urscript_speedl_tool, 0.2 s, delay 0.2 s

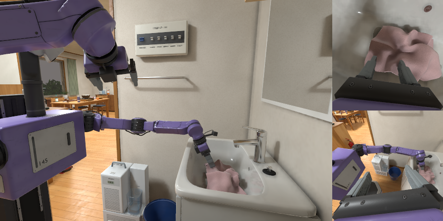R -146 -4 492, -3 50 86, 99 -13 11, 94. L 242 418 821, 45 89 -4, -8 0 -100, 60. Camera 1203, 0 16 99, 100 0 0

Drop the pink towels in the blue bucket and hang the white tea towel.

speedl(in_tool([0.000, 0.000, 0.000, 0.00, 0.00, 0.00]), a=5) # right
rq_move(0) # right
speedl(in_tool([-0.002, 0.000, 0.005, 0.00, 0.00, 0.00]), a=5) # left
rq_move(92) # left
